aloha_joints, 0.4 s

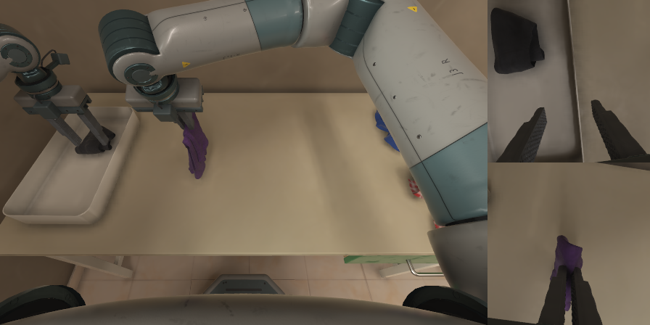R joints 99 -3 -90 107 -104 96 -70, 513 145 1040, 40 -1 -91, -1 -100 1, 8. L joints 77 70 -74 110 -93 95 -138, 527 443 959, 0 1 -100, 4 -100 -1, 66. Torso joints 708. Base. Head 0 55. Camera 128 3 1422, 57 0 -82, 0 -100 0
[1.349, 1.215, -1.297, 1.928, -1.626, 1.665, -2.404, 0.52, 1.732, -0.058, -1.568, 1.872, -1.811, 1.670, -1.217, 0.06, 0.708, 0.000, 0.000, 0.000, 0.001, 0.959]

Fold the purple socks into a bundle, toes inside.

[1.348, 1.214, -1.297, 1.928, -1.627, 1.665, -2.404, 0.52, 1.665, 0.018, -1.606, 1.978, -1.896, 1.628, -1.164, 0.06, 0.708, 0.000, 0.000, 0.000, 0.004, 0.958]
